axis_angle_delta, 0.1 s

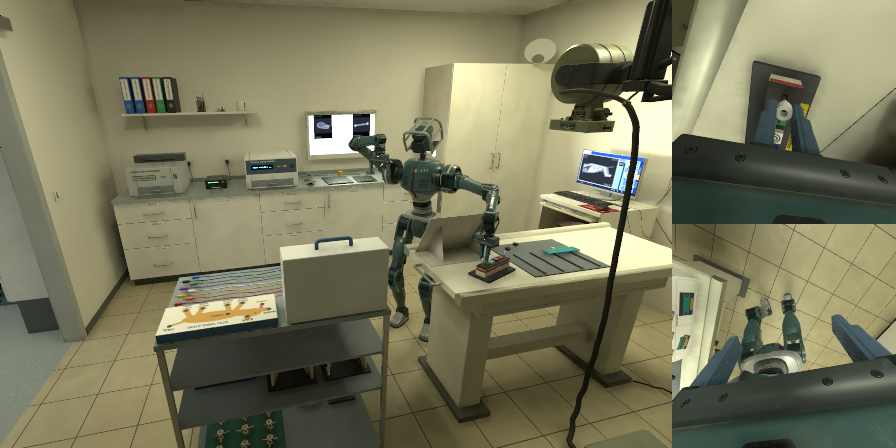R 319 -149 429, 0 0 -100, 0 -100 0, 110. L 488 587 116, -1 1 -100, -28 -96 0, 18. Base. Camera 2185 1033 876, -73 -60 -34, -63 77 -1

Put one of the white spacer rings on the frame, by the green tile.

left position: 0.0 0.0 -0.5; gripper: 1.2
base: 0.0 0.0 0.0
